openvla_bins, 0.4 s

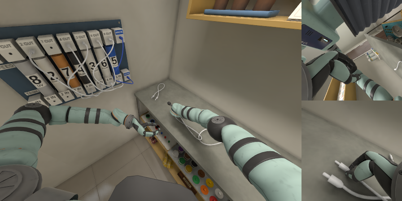R 223 104 813, -14 47 87, 91 -28 30, 0, tips 14 32 103, 14 48 104, 6 38 53. L 27 130 483, 95 -7 29, -29 -49 82, 25, tips 13 -21 104, 18 -59 105, 3 -58 105. Base. Head 10 42. Camera 1498, 0 -72 -69

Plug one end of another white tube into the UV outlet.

128 124 125 128 128 128 0 128 129 127 128 128 128 128 128 128 128 128 128 128 128 128 80 128 128 128 128 128 128 128 128 128 128 128 128 128 128
